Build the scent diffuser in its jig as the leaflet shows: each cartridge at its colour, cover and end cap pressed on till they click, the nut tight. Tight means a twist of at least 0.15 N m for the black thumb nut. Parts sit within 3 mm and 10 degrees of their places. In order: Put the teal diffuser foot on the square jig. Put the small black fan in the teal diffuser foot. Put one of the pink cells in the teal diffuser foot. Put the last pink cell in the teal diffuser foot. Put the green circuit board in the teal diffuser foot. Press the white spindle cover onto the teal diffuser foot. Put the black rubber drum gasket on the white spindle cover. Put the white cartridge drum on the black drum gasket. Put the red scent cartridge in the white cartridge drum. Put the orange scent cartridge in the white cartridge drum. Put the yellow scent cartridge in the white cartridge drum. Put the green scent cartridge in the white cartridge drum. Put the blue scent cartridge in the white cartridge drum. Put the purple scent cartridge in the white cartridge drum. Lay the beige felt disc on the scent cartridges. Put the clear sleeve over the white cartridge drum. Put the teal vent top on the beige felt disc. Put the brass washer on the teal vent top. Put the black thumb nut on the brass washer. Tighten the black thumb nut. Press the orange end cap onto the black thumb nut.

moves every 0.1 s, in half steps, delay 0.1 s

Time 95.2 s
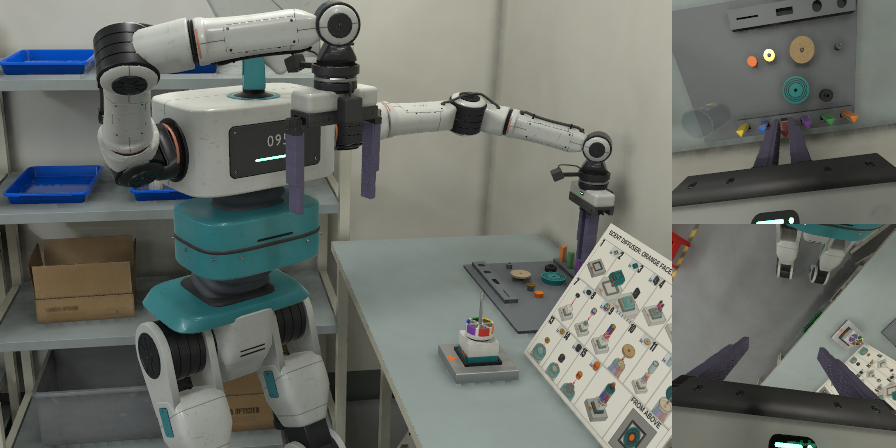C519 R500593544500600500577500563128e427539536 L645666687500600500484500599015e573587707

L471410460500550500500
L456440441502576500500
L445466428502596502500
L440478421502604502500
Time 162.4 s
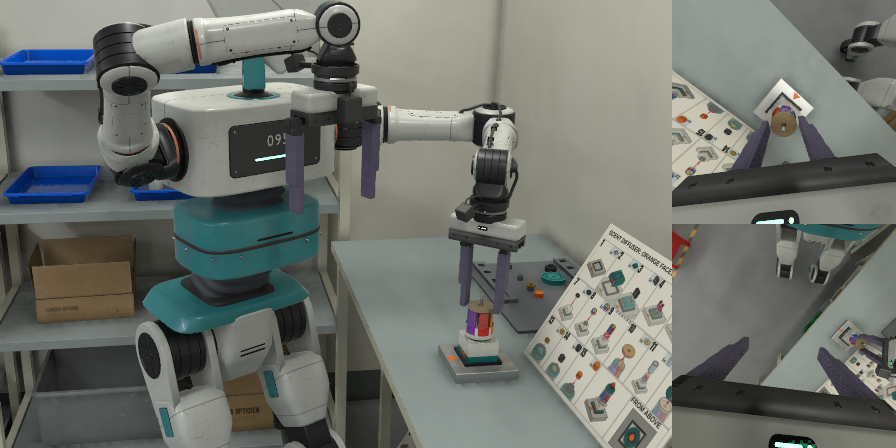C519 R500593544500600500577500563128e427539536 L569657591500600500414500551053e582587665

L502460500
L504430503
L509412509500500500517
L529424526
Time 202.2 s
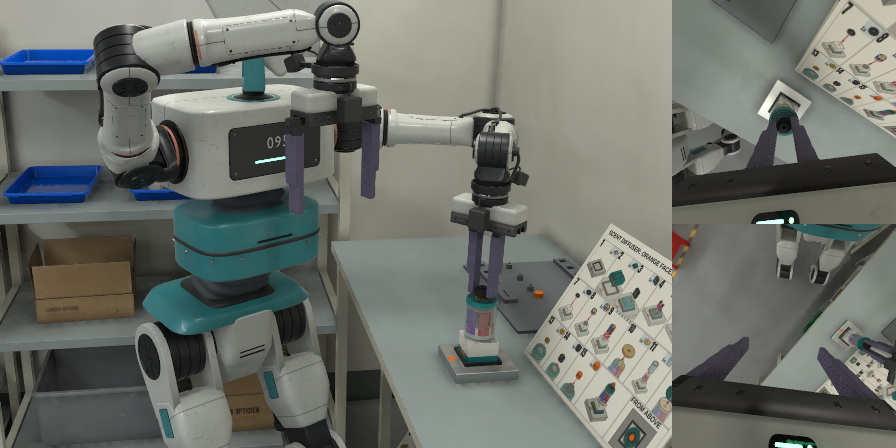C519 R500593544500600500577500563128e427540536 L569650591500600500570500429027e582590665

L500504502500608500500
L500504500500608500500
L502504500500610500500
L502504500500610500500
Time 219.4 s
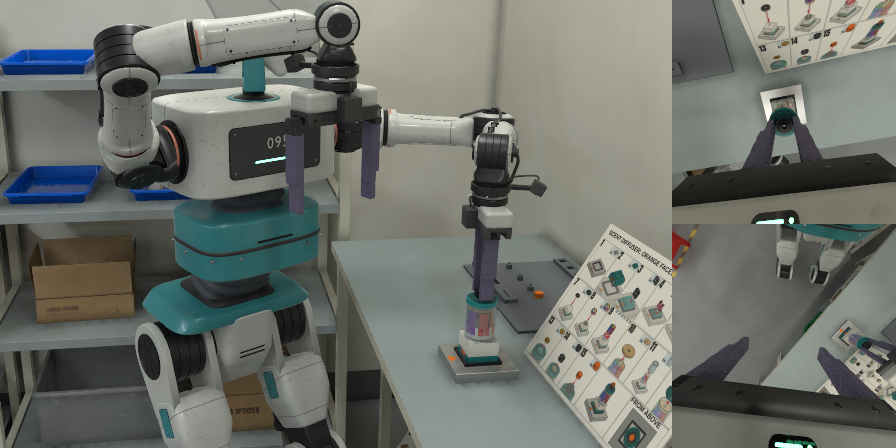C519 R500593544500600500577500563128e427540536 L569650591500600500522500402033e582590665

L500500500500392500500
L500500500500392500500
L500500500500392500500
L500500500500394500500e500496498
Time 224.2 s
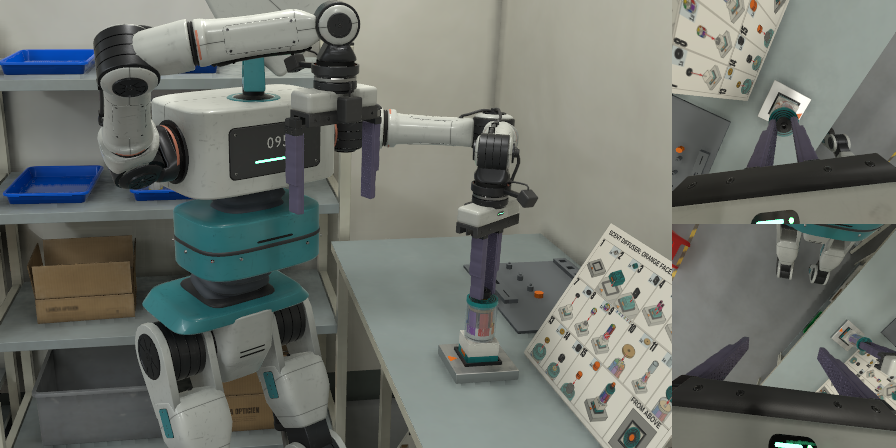C519 R500593544500600500577500563128e427540536 L569650591500600499417499445026e582590665

L500500500500608498500
L502500500500584500500
L502500500500540500500
L500500500
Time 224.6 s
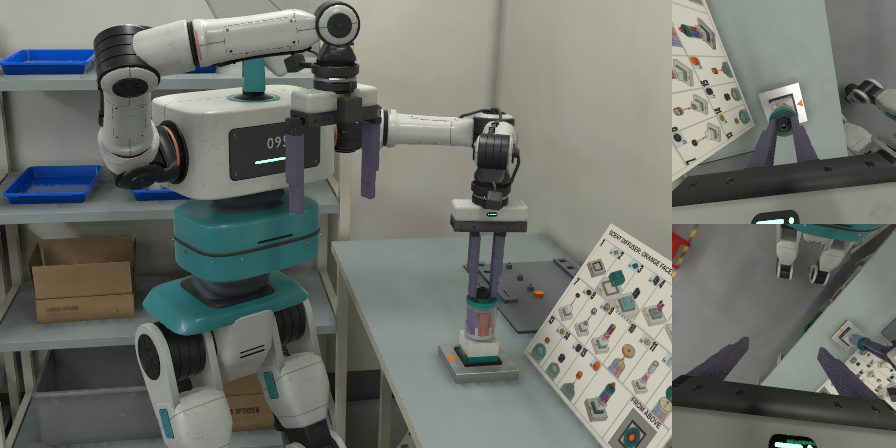C519 R500593544500600500577500563128e427540536 L569650591500600500400500500026e582590665

hold
hold
L500500500500500500510
L500500500500500500507
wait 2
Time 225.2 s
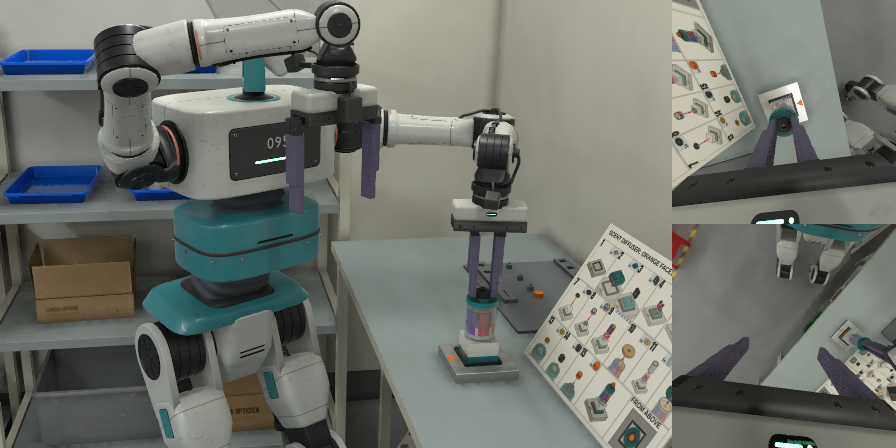C519 R500593544500600500577500563128e427540536 L569650591500600500400500501026e582590665

hold
hold
L500500500500474500500
L500500500500430500500
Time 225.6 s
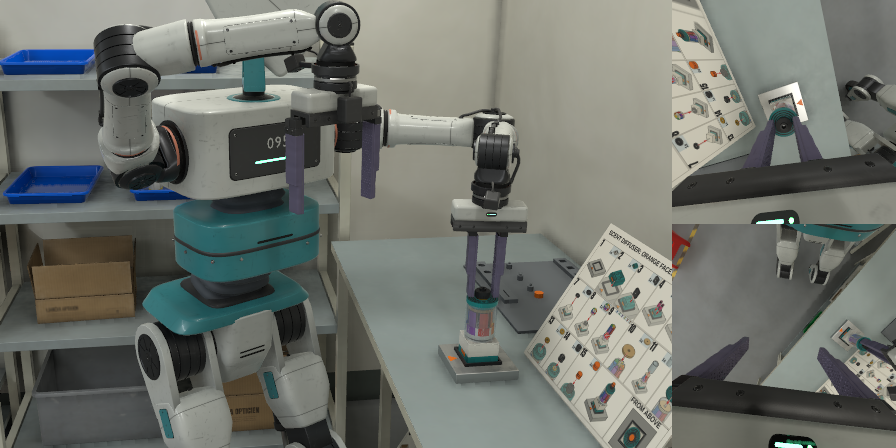C519 R500593544500600500577500563128e427540536 L569650591500600500400500498033e582590665

L500500500500402500500e500494498
L500500500500394500500
L500500500500392500500
L500500500502392500500
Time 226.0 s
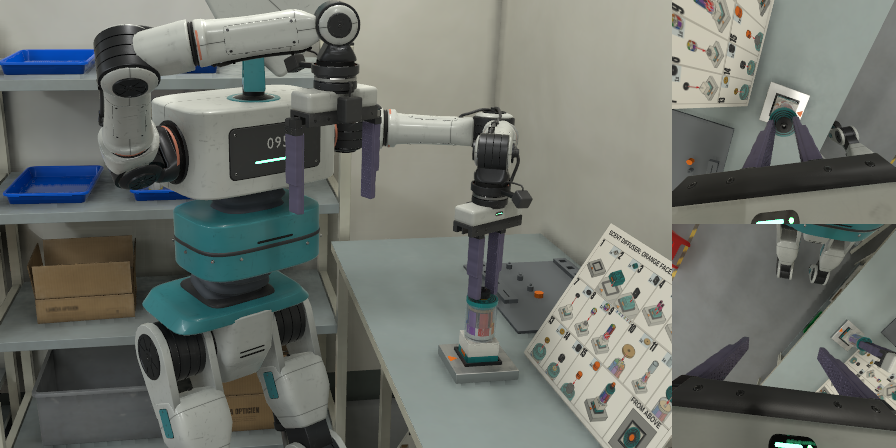C519 R500593544500600500577500563128e427540536 L569650591500600499427500432033e582590665

L500500500502392500500
L500500500500392500500e500494498
L500500500500392500500
L500500500500392500500
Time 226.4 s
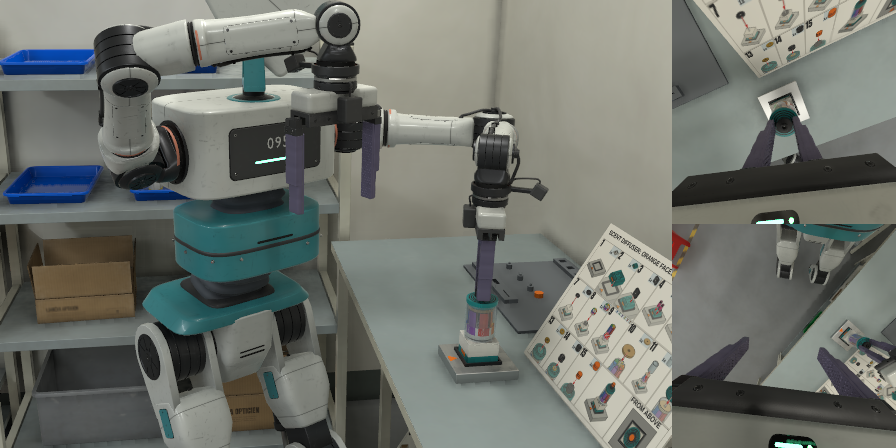C519 R500593544500600500577500563128e427540536 L569650591500600500511500401033e582590665

L500500500500390500500
L500500500500392500500
L500500500500392500500e500494498
L500500500502392500500
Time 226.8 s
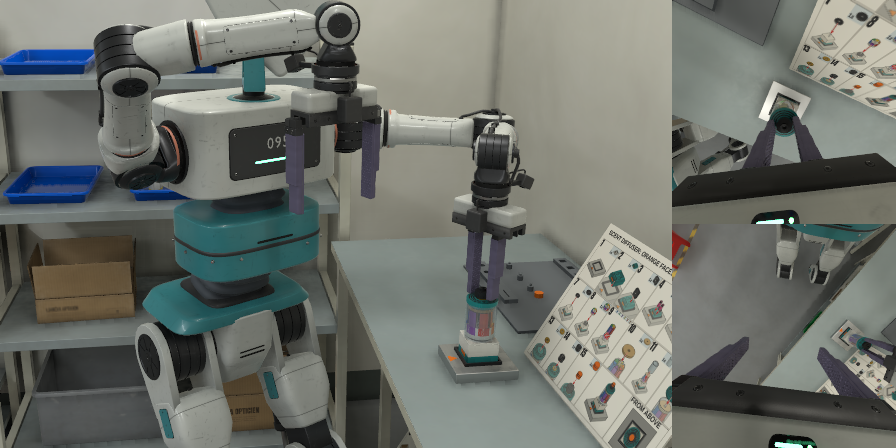C519 R500593544500600500577500563128e427540536 L569651591500600500575500433033e582590665

L500500500502392500500
L500500500500392500500
L500500500500392500500
L500500502500392500500e500498500
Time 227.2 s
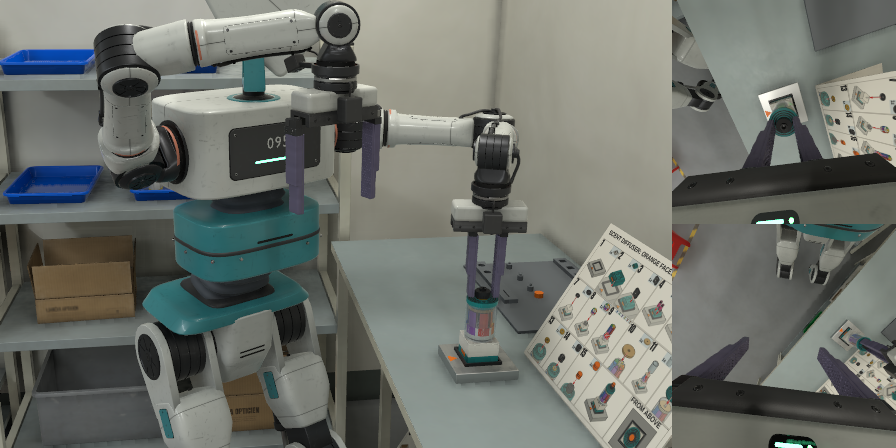C519 R500593544500600500577500563128e427540536 L569650591500600500598500521033e582590665

L500500500500392500500
L500500500500392500500
L500500500500392500500e500496498
L500500500500392500500
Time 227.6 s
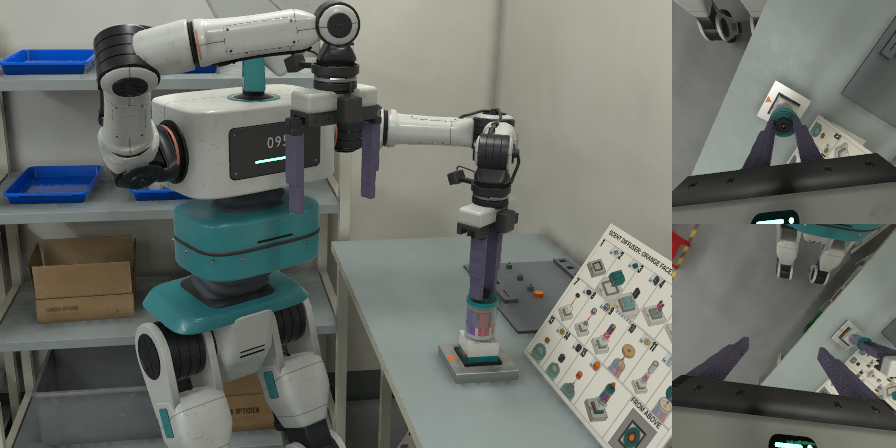C519 R500594544500600500577500563128e427540536 L569650591500600500560500580033e582590665

L500500500500416500483
L500500500500460500500
hold
hold
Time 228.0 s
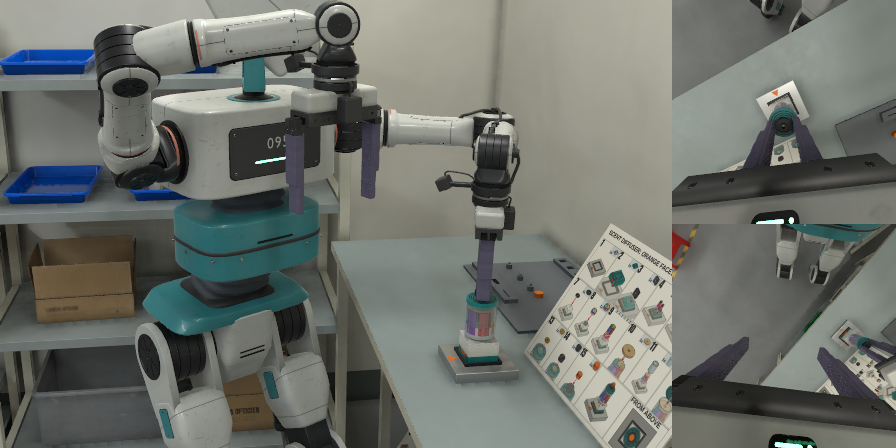C519 R500593544500600500577500563128e427540536 L569650591500600500515500599033e582590665

hold
hold
hold
hold
L500500500500524500500
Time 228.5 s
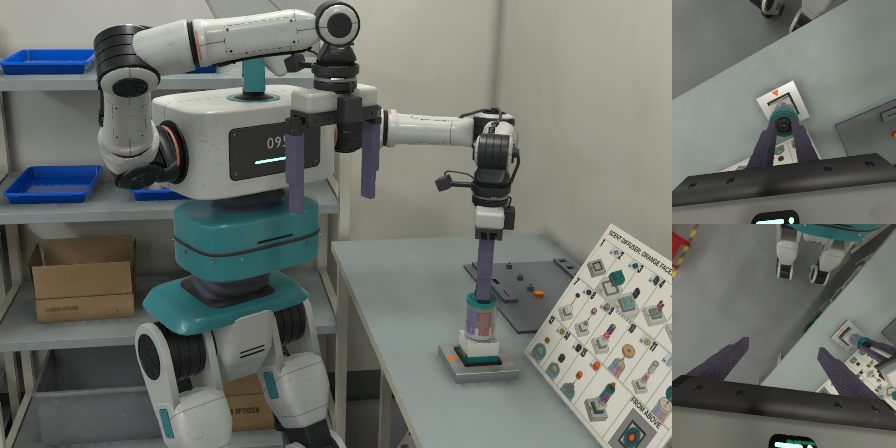C519 R500593544500600500577500563128e427540536 L569650591500600500515500599027e582590665

L500500500500568500500
L500500500500598500500e501496504
L500500500500606500500
L500500500500606502500
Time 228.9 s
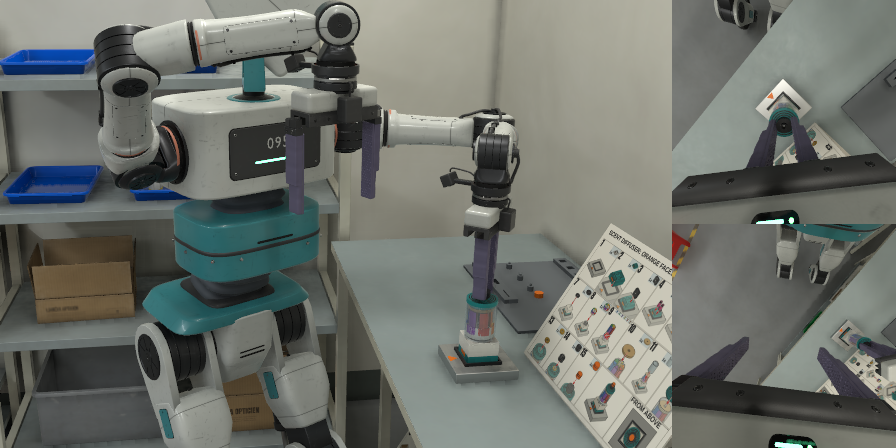C519 R500594544500600500577500563128e427540536 L569650591500600500556500583027e582590665

L500500500500606500500
L498500500500606500500e500494498
L500500500500606500500
L500500502500606500500
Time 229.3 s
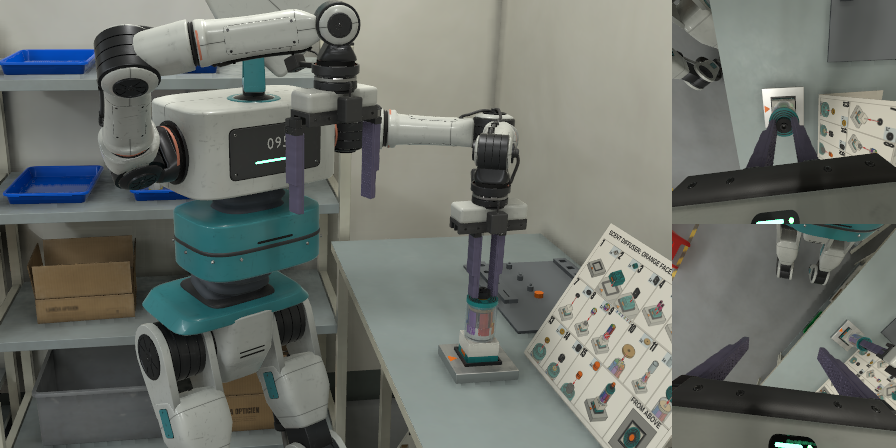C519 R500593544500600500577500563128e427540536 L569650591500600500600500506027e582589665

L500500502500608500500
L500500502502608500500
L500502500502606500500e500498498
L500502500502608500500
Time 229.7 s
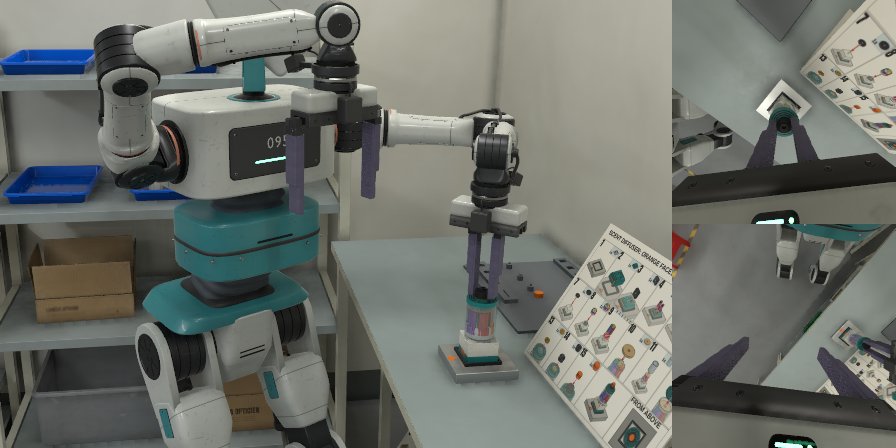C519 R500594544500600500577500563128e427540536 L569650591500600500573499431027e582590665

L500500502502608500500
L500502502500608500500
L498502500500610500500e501496504
L500500502500610500500
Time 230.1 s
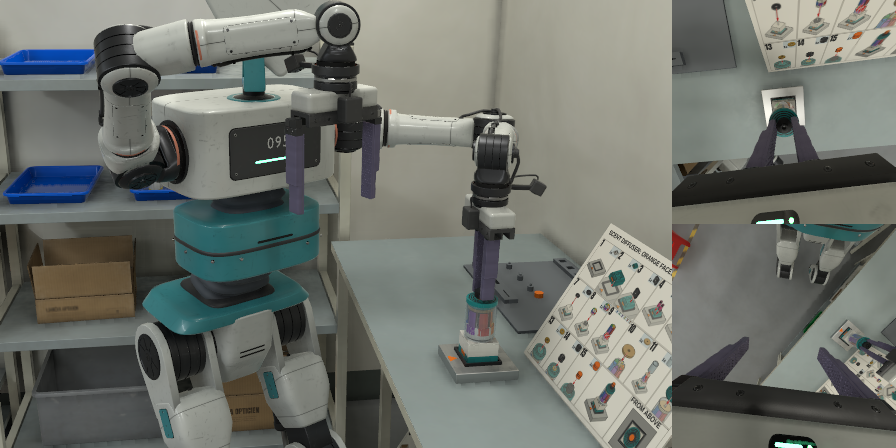C519 R500594544500600500577500563128e427540536 L569650591500600500500500400027e582590665

L500500502502610500500
L500500500502584500500
L500502500500540500500
L500502500500512500500
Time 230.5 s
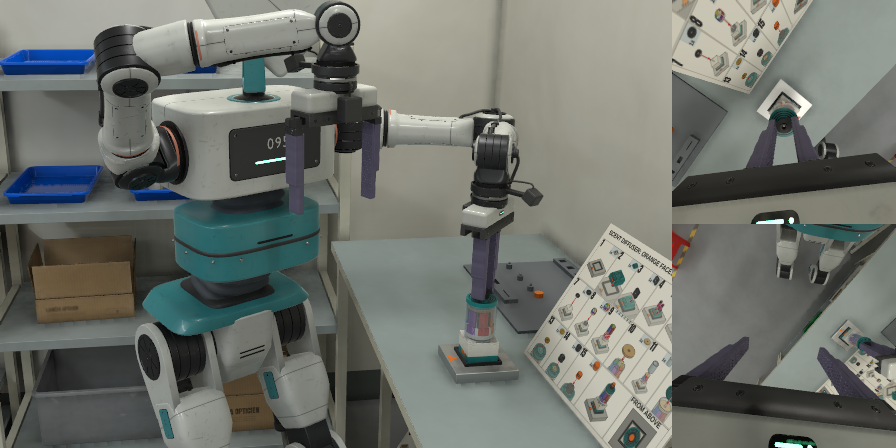C519 R500593544500600500577500563128e427540536 L569650591500600500438500422027e582590665

hold
hold
L500500502500502500510
L500500502500502500507
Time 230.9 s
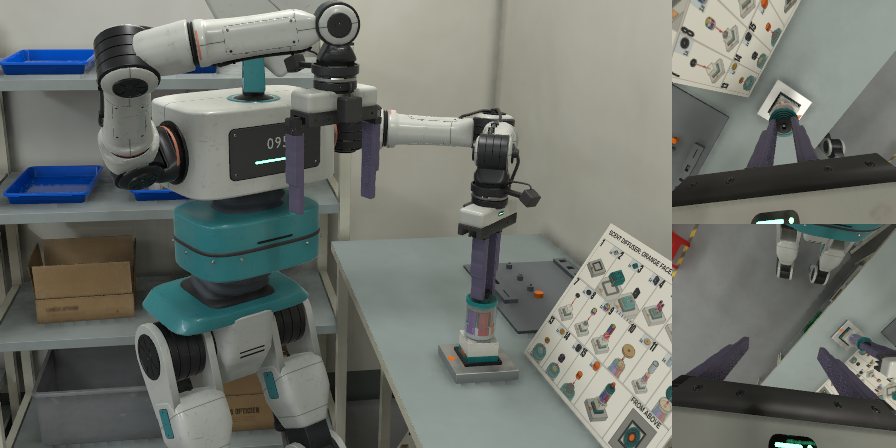C519 R500593544500600500577500563128e427540536 L569650591500600500437500423026e582590665

hold
hold
hold
L500500498
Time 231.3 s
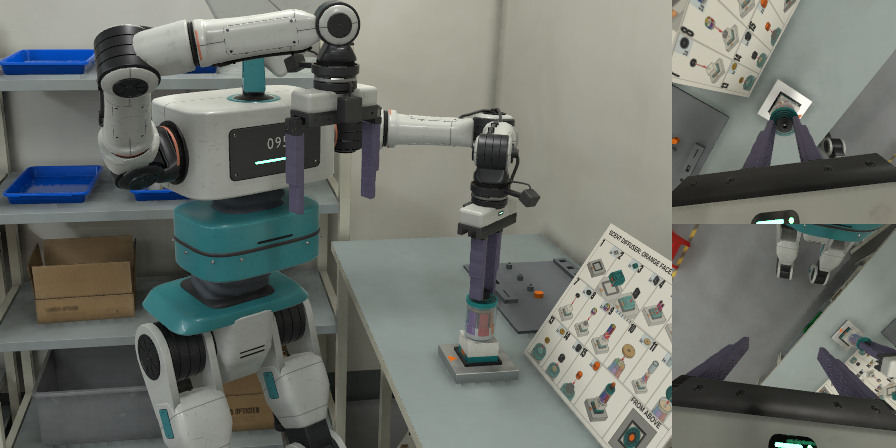C519 R500593544500600500577500563128e427540536 L569651591500600500436500423033e582590665

hold
hold
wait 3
L500484500
L502464502
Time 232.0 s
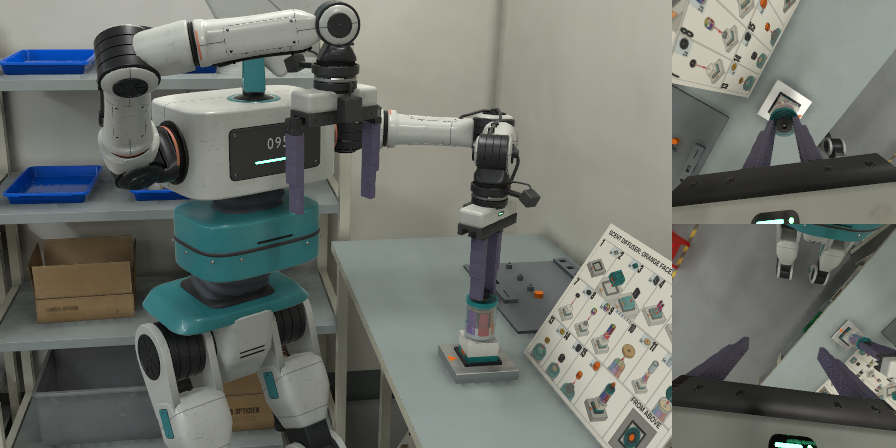C519 R500593544500600500577500563128e427540536 L569650591500600500436500423033e582590665

L505442509
L511430520500498500500e500468514
L528452544500496500500
L543488570500496500500
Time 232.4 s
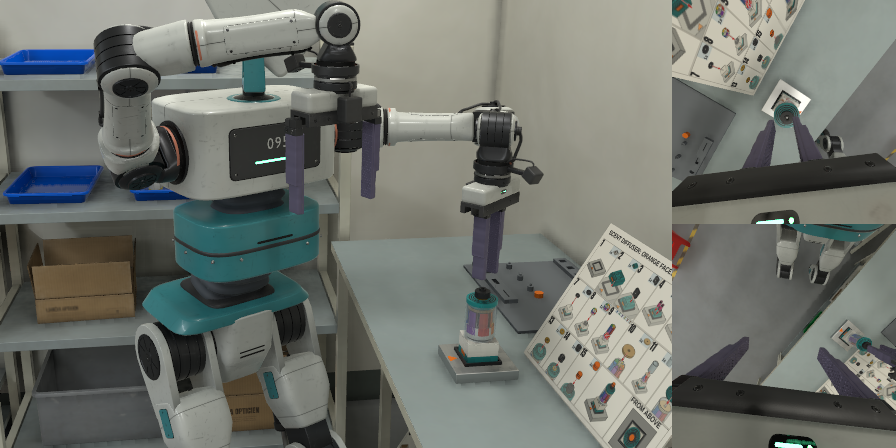C519 R500593544500600500577500563128e427540536 L571637594500600499437500423033e582585670

L554518588500494500500
L561534597502494500500
L563540602502494500500
L563542602500494500500
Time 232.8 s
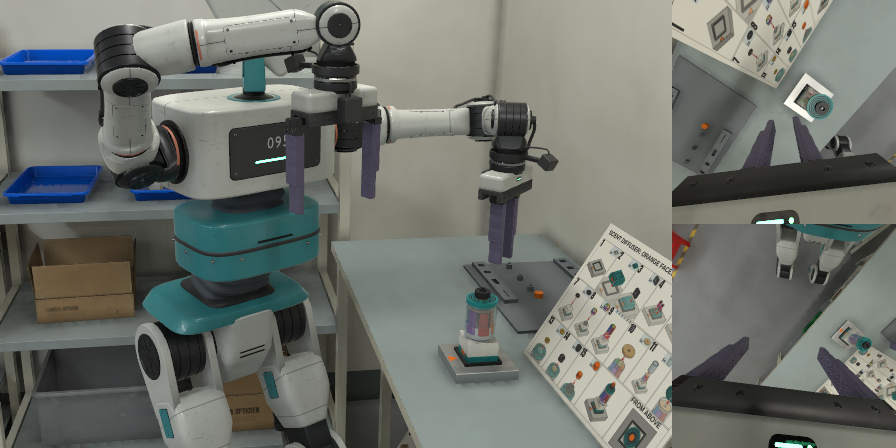C519 R500593544500600500577500563128e427540536 L583642614500600500440500420033e579588692

L562542603500494500500
L562540603502494500500
L563540602502492500500
L563540602500492500500
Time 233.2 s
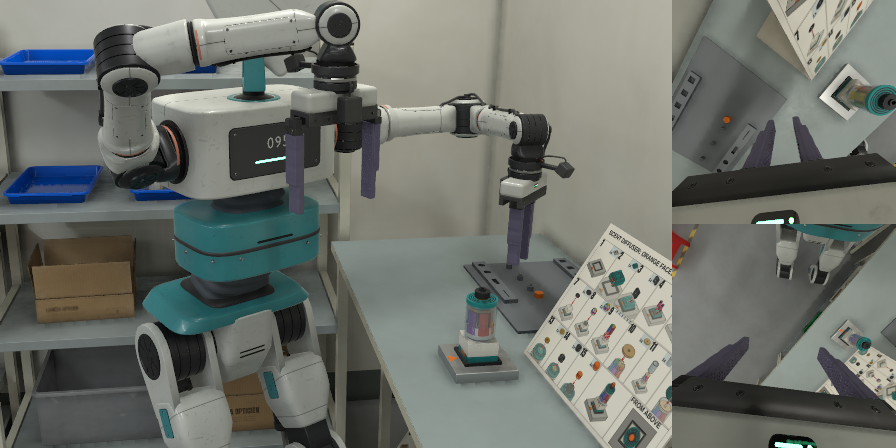C519 R500593544500600500577500563128e427540536 L597651637500600500444500417033e571589710

L565540602500494498500
L563542600500494498500
L558550593500494500500
L549560581502494500500
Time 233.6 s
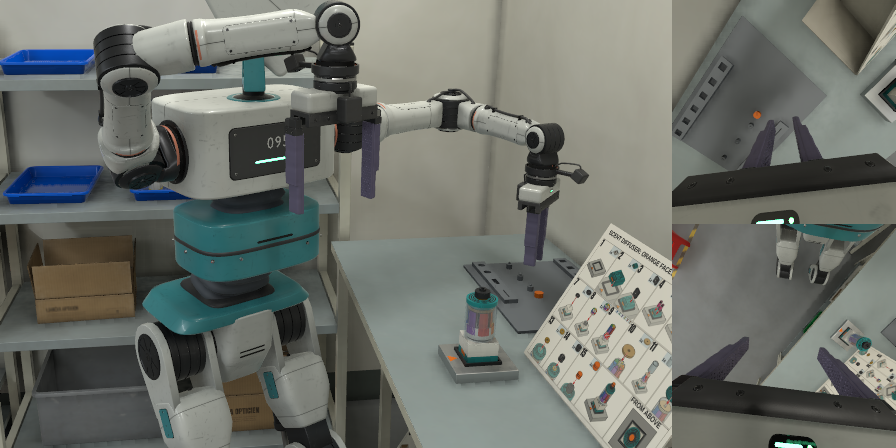C519 R500593544500600500577500563128e427540536 L610661660500600499448499414033e564588720

L533570555502496498500
L519572527
L507558509
L502538502
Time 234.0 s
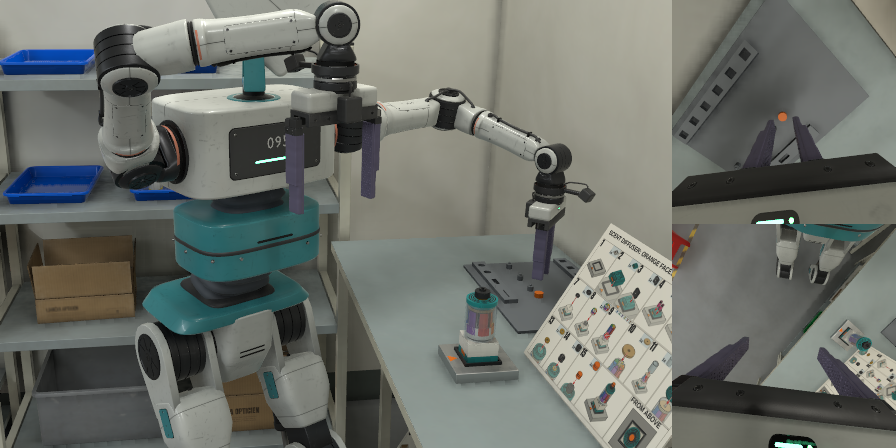C519 R500593544500600500577500563128e427540536 L617676671499600500450500413033e564588720

L500518500
hold
hold
hold
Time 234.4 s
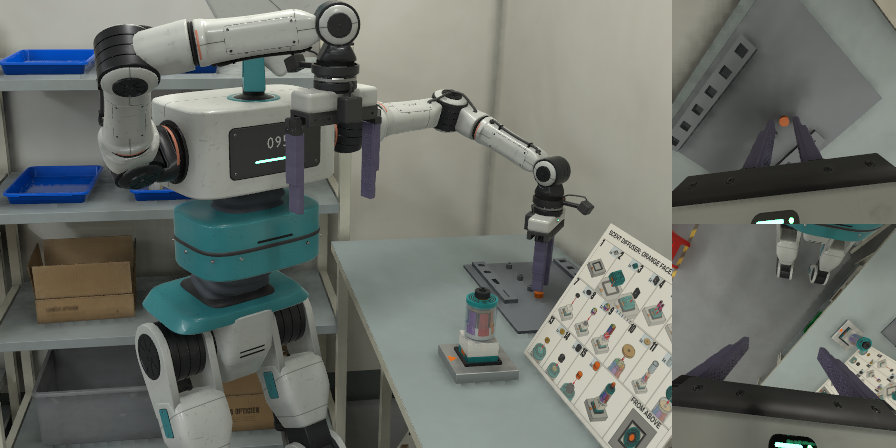C519 R500593544500600500577500563128e427540536 L617679671500600500450500413033e565589720

hold
L500510500
L500520500
L498524500
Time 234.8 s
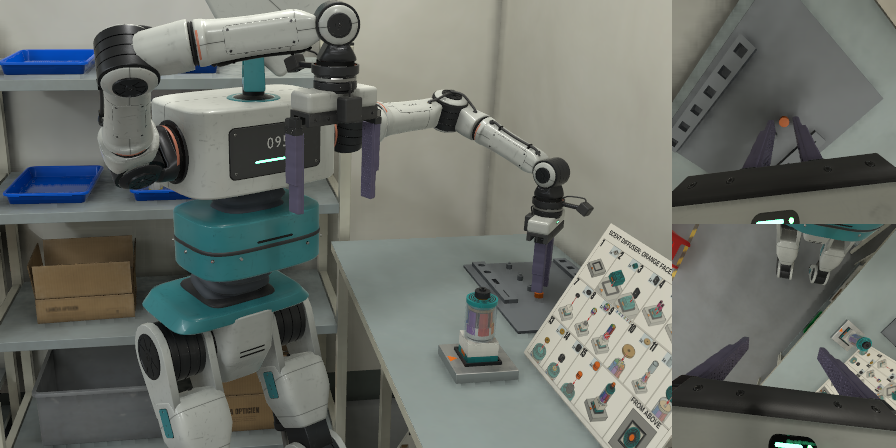C519 R500593544500600500577500563128e427540536 L617681671500600500450500413033e565589720

L498520500
L500512500
hold
hold
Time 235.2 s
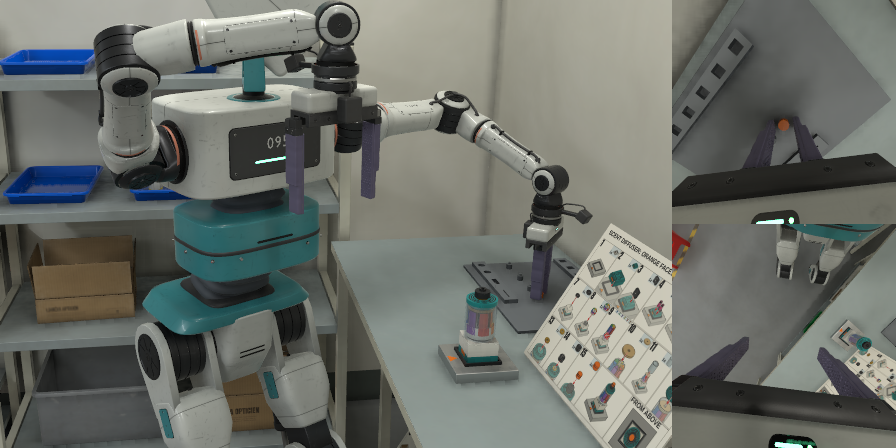C519 R500593544500600500577500563128e427540536 L616684671500600500450500413033e566589719

L500498500498500500476
hold
L500500500
hold
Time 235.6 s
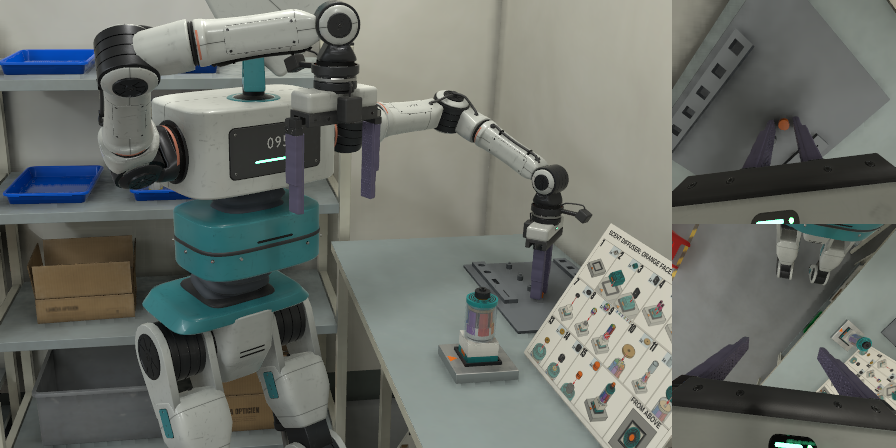C519 R500593544500600500577500563128e427540536 L616684671500600499450499413019e565589719

hold
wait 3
L500484500
L498462498
L493432489
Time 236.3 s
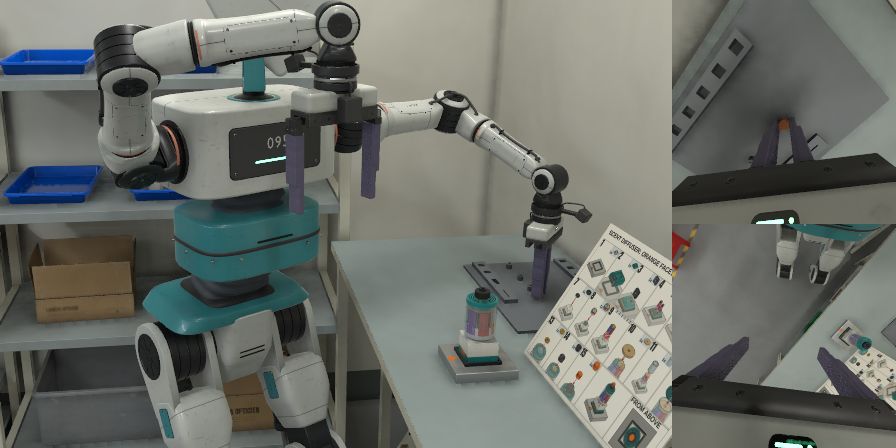C519 R500593544500600500577500563128e427540536 L616682671500600499450500413019e564588720

L485412476
L469414449502504500500
L452428421502506500500
L442442405502506502500
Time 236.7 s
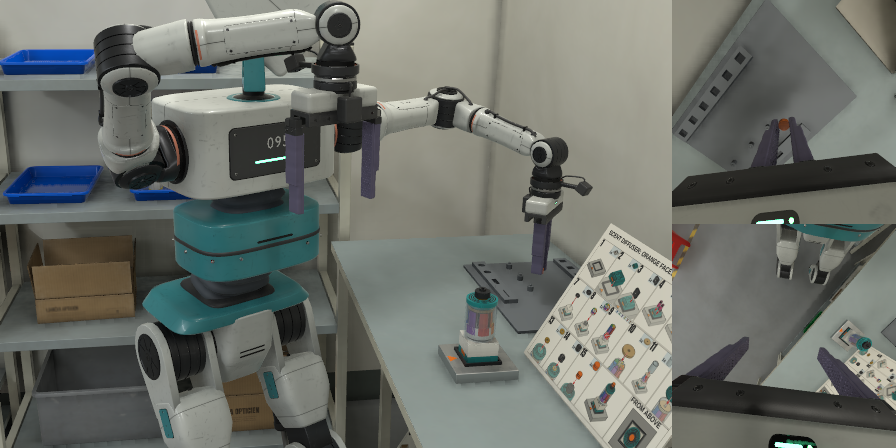C519 R500593544500600500577500563128e427540536 L611664662501600500449500414019e565588720

L439450401500506502500
L439452401500506502500
L439452401500506502500
L439454401500506502500e540504429
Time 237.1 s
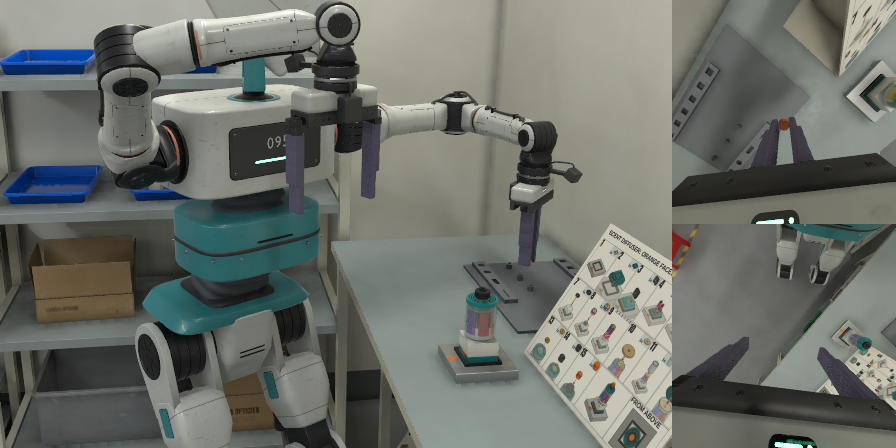C519 R500593544500600500577500563128e427540536 L598652640501600500445500416019e573590708

L439454401500508502500e537500418
L439452401500508500500e535496410
L439452401500506500500
L439452399498506502500
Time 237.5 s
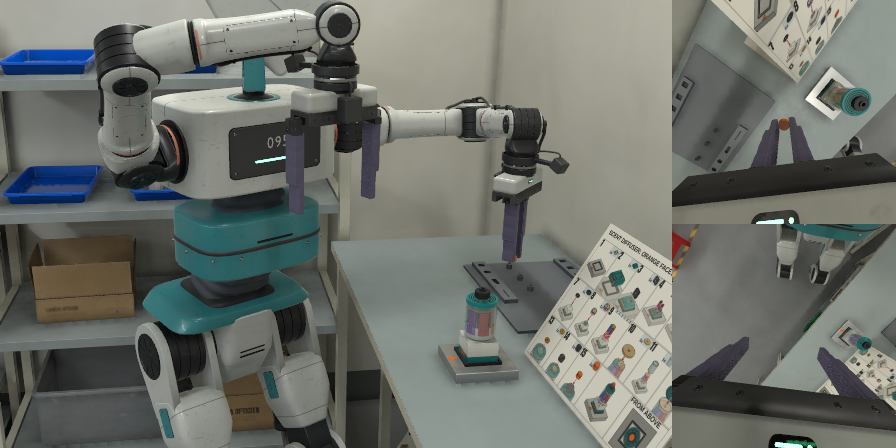C519 R500593544500600500577500563128e427540536 L585642618501600500441501420019e580590688

L439456401498506502500
L444470409500506500500
Re500502500 L452488423500506500500e499480419
L467522447e498484457
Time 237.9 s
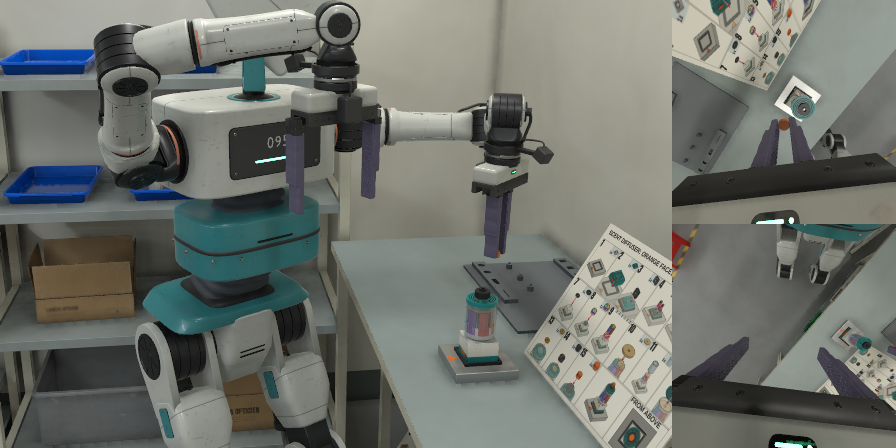C519 R500593544500600500577500563128e427540536 L574634599500600500438500422019e582588670

L482548469e498504482
L494552487e500516498
L499538496
L500518500
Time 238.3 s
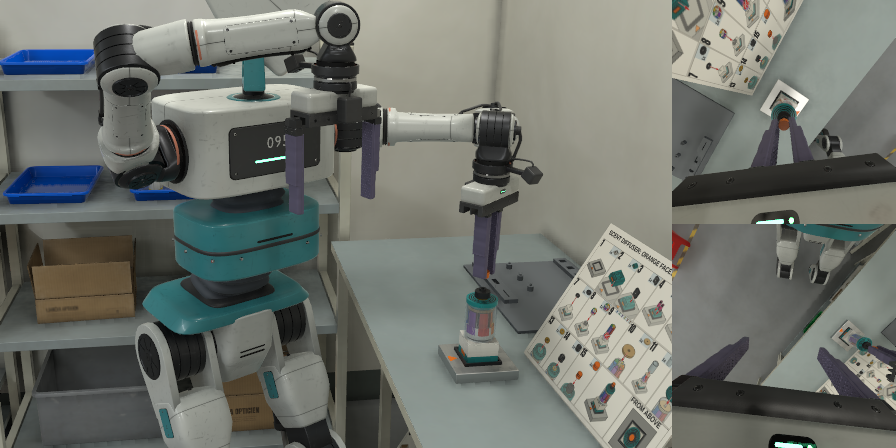C519 R500594544500600500577500563128e427540536 L569642591500600500436500423019e582588664

L500506502
hold
hold
hold
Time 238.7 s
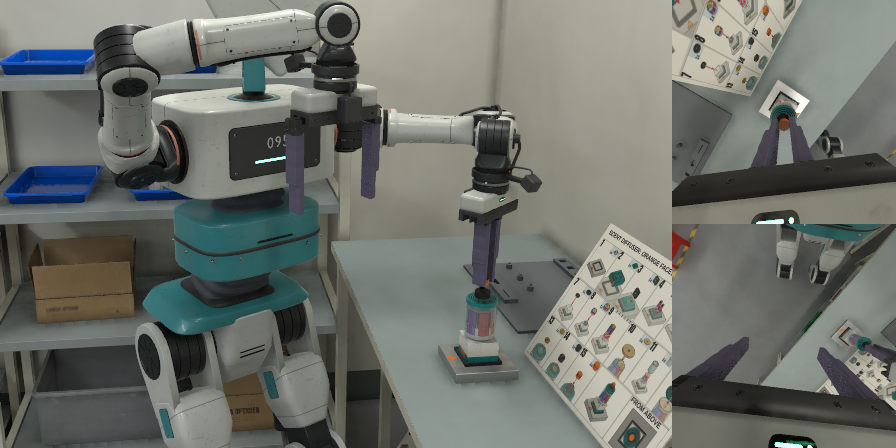C519 R500593544500600500577500563128e427540536 L569644591500600500436500423019e582589664

L502506500
L502514500
L500516500
L500514500
L500508500
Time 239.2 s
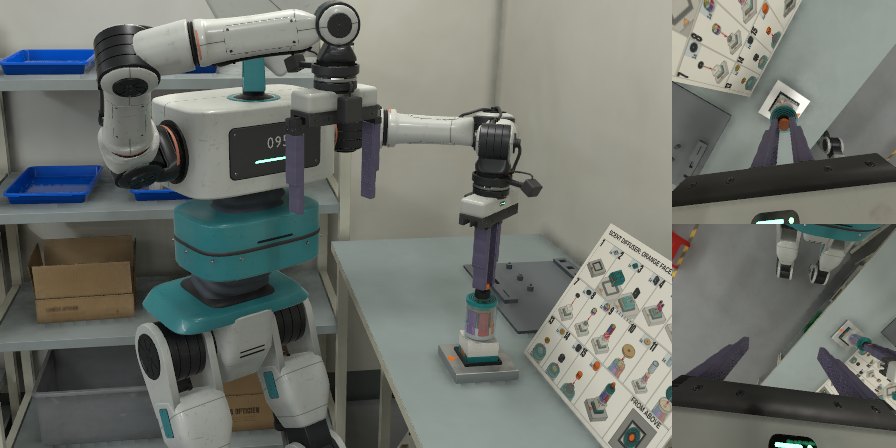C519 R500593544500600500577500563128e427540536 L569647591500600500436500423019e582590664

hold
hold
L500510500
L500516500
L500516500
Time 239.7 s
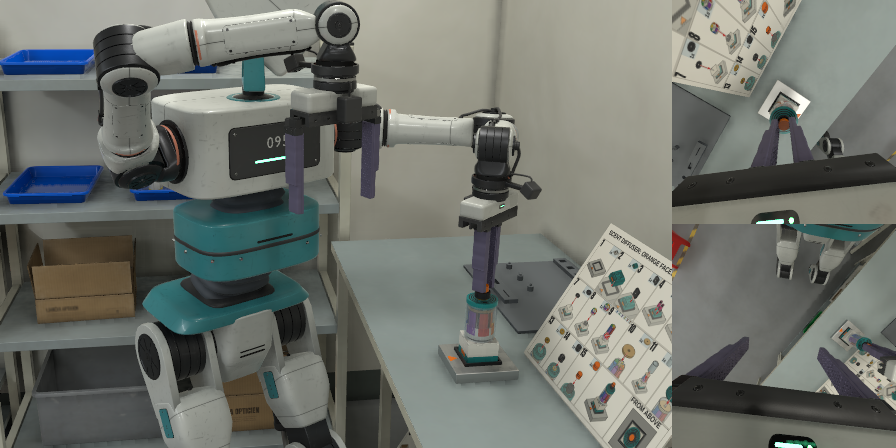C519 R500593544500600500577500563128e427540536 L569647591500600499436500423019e582590664

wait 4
L500510500
L500504500
L500498500
L500494500
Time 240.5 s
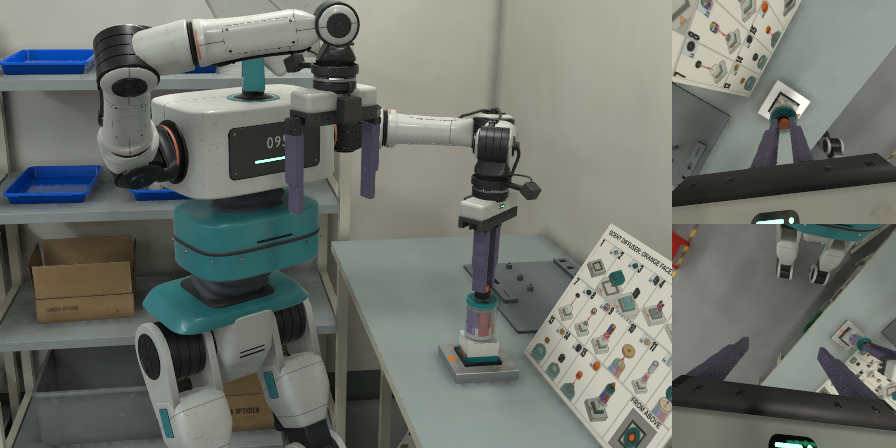C519 R500594544500600500577500563128e427540536 L569647591500600500437500423019e582590664

L500492500
hold
hold
hold
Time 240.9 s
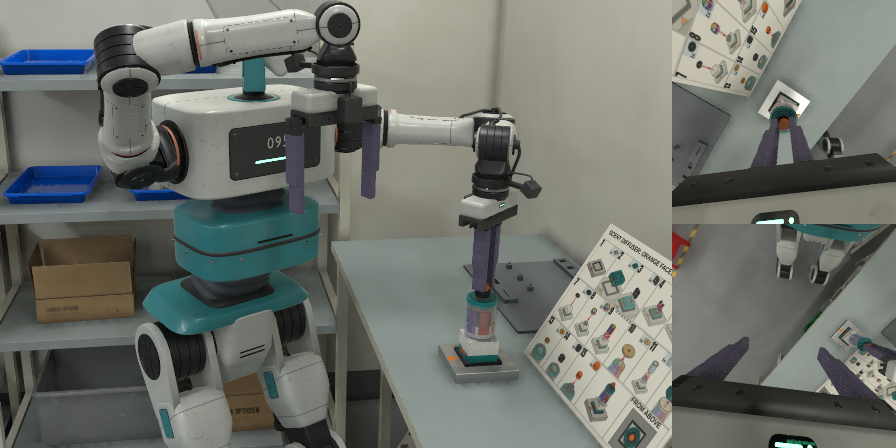C519 R500593544500600500577500563128e427540536 L569647591500600500436500423019e582590664

hold
L500502500
L500506500
hold
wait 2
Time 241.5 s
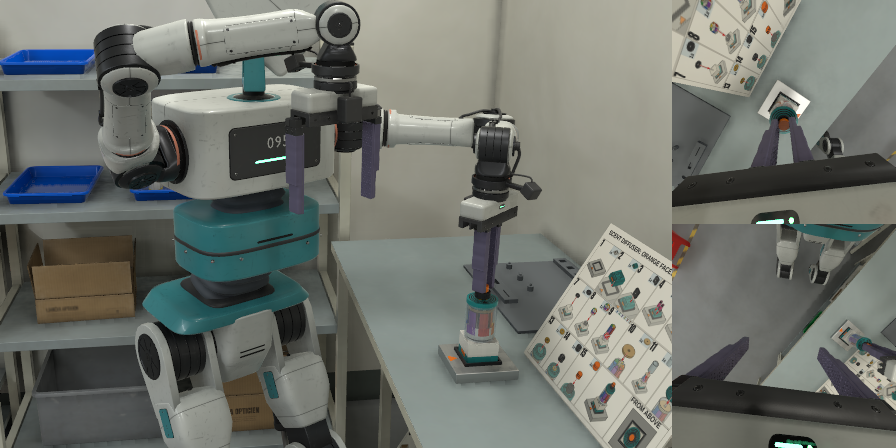C519 R500593544500600500577500563128e427540536 L569647591500600500436500423019e582590664

L500500500500500500510
L500500500500500500506
hold
hold
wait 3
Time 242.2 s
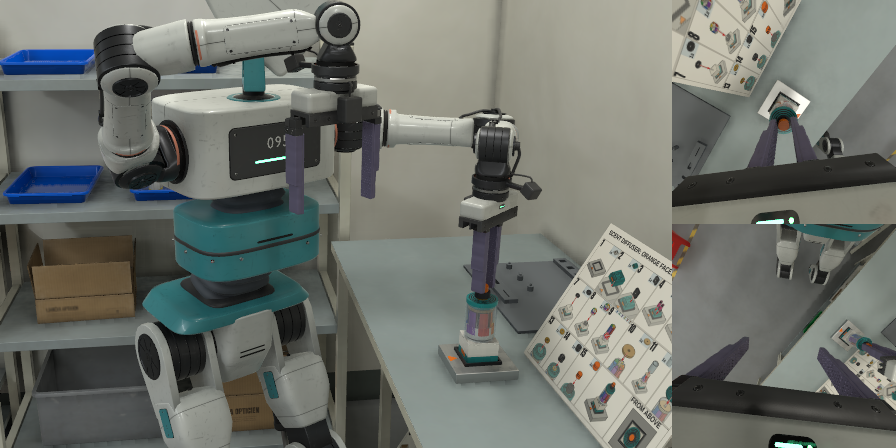C519 R500593544500600500577500563128e427540536 L569647591500600500437500423025e582590664

hold
L500484500
L500464502
L495434507
L488412516500500500535
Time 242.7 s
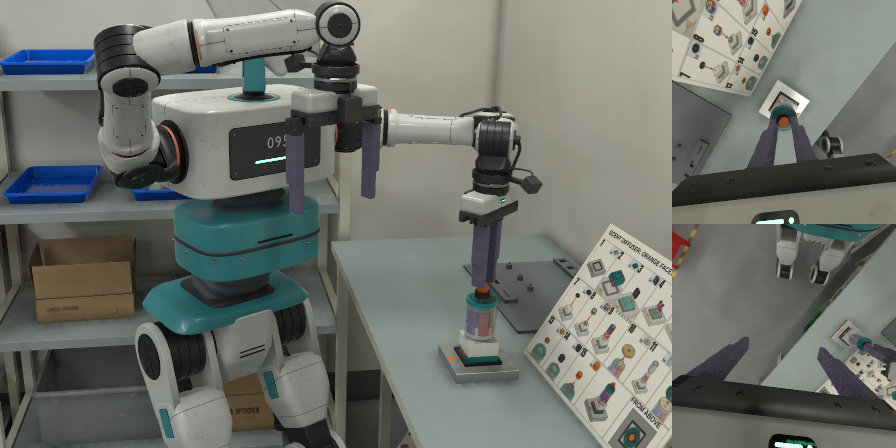C519 R500593544500600500577500563128e427540536 L569642591500600500437500423025e582587664

L473412535e498450516
L458430553e497448534
L463456549e498468532
L475478535
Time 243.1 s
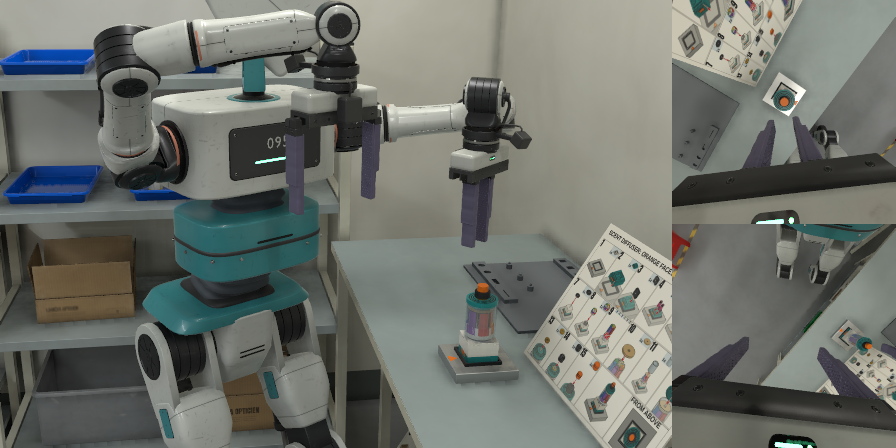C519 R500593544500600500577500563128e427540536 L562624599501600499436500423055e582578670

L488492516
L495498503
hold
hold
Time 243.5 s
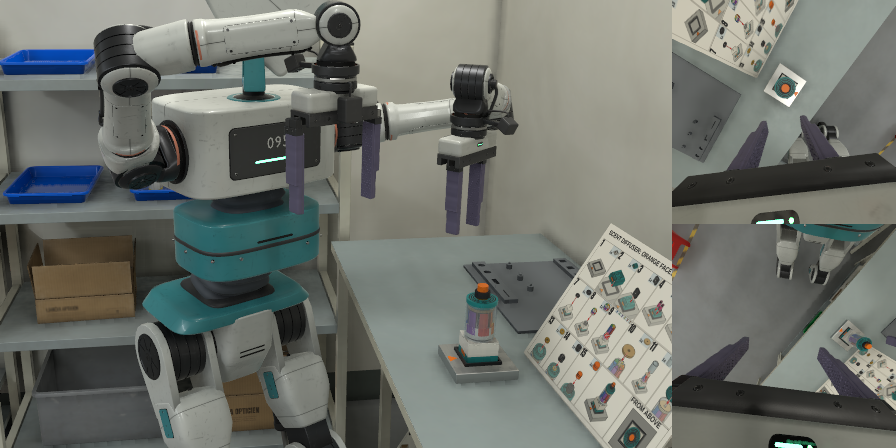C519 R500593544500600500577500563128e427540536 L560622603500600499437500423060e582578671

hold
hold
hold
hold
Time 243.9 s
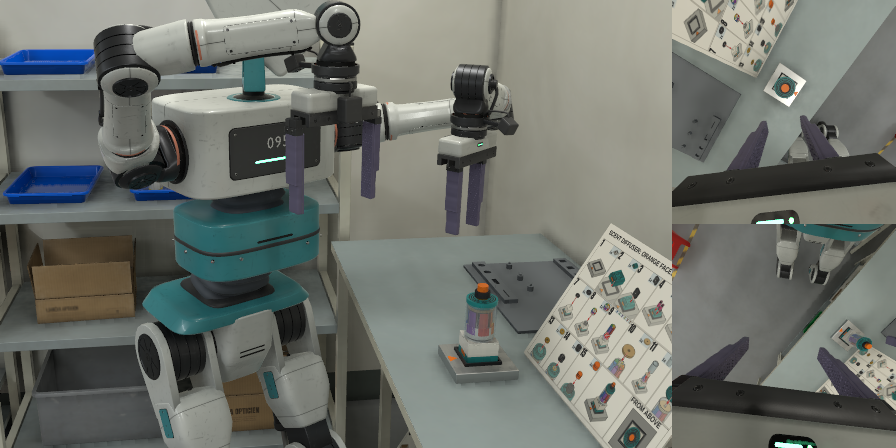C519 R500593544500600500577500563128e427540536 L560622603500600500436500423060e582578671

hold
hold
hold
hold
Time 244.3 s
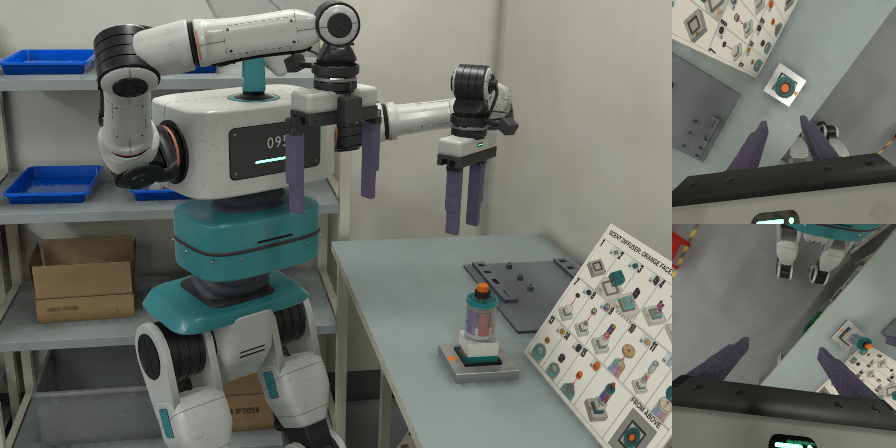C519 R500593544500600500577500563128e427540536 L560622603500600500436500423060e582578671

done
